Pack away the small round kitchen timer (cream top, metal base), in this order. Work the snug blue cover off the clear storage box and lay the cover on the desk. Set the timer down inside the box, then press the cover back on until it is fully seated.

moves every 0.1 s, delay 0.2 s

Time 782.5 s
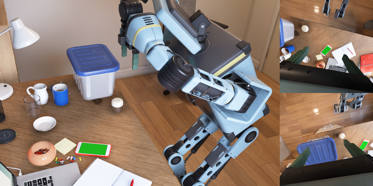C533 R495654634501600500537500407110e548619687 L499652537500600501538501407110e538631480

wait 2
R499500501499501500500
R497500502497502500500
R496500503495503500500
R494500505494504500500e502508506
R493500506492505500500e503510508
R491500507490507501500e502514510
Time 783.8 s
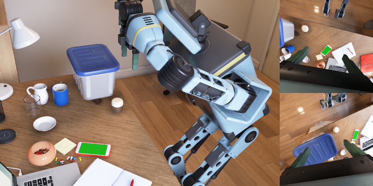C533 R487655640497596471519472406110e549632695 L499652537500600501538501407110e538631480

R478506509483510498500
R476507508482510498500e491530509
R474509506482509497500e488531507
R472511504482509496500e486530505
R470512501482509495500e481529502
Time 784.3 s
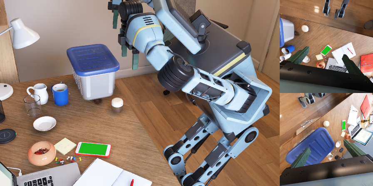C533 R475658645493582443501443418110e544647700 L499652537500600501538501407110e538631480

R467512498483508494500e480530500
R466513494484508494500e476527497
R464512490485507494500e474524494
R464512485486506493500e472520492
R463512481488505493500
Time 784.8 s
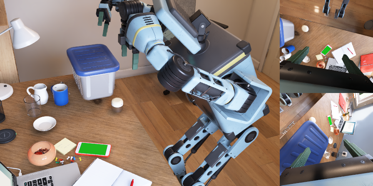C533 R457665643490561421483421441110e532662699 L499652537500600501538501407110e538631480

R463510478490505493500
R463508475492505493500e469508483 Le500501500
R465505472494505493500e470502482
R463503468496505493500e467497478
R467506467500503493500e469492476 Le501499499
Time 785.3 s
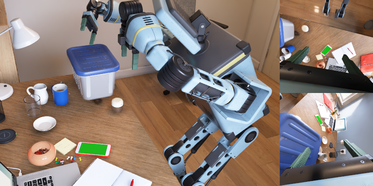C533 R438670631490548413468415458110e516668691 L499651537500600501538501407110e538631480

R473508471506502494500e472489476
R478509474511501494500e474485474 Le501499500
R483511477516501494500e476481473 Le501500500
R486510483519502494500e479477473
R487506489520503495500e484475474
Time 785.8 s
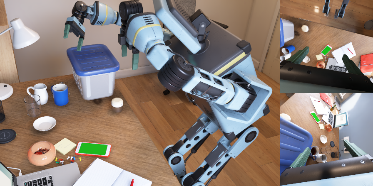C533 R424674616494560420456427448110e500661677 L499652537500600501538501407110e538630480

R490503496521505494500e486474474
R492501504522508492500e490476475
R494499511522512491500e492475477
R496498517522515491500e496476480
R498496521521517492500e496479482
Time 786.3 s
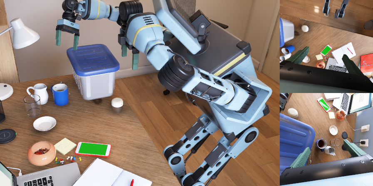C533 R419676616497586450440458432110e493648664 L499651537500600501538501407110e539630480

R500493522520518492500e499481483
R501491522518518493500
R502489521516517495500
R502488519514515497500
R503488516512513498500
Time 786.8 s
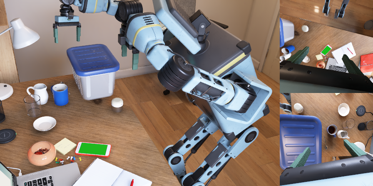C533 R419672627499599483416490446110e492638655 L499651537500600501538501407110e538630480

R503490513509511498500
R502492510507508499500
R501494507505505500500
R500496504502503500500
R500499501
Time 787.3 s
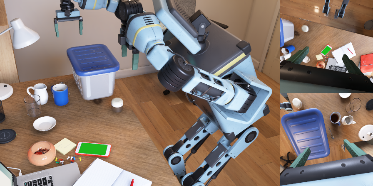C533 R420666634500600500408500462110e492634652 L499652537500600501538501407110e538630480

hold
hold
hold
R501512501500500500460e502501507 L498505504504497498500e500501498
R501526501500500500460 L496510509508494497500e501501496
R500539502500500500460e501518520 L494515513511492496500e501503494
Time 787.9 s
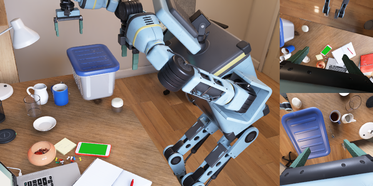C533 R420666634500600500407500463109e492634653 L499652537500600501538501408110e538631480

R500546503500500500460e500524521 L494516515513490495500e499506493
R501548504500501500469 L493517516514489494500e496512493
R501547503 L493517516514489494500
R501542501 L493517516514490494500
R500535500 L492517515514490494500
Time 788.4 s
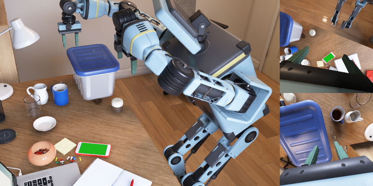C533 R421689636500600500407500463042e493645662 L496660545507597524554516418110e537635476

R500528500 L492517516514489494500
R500522500 L492516516514489495500
R500512500 L493516516514490495500e495529491
L492516515514490495500
L490517515514489494500
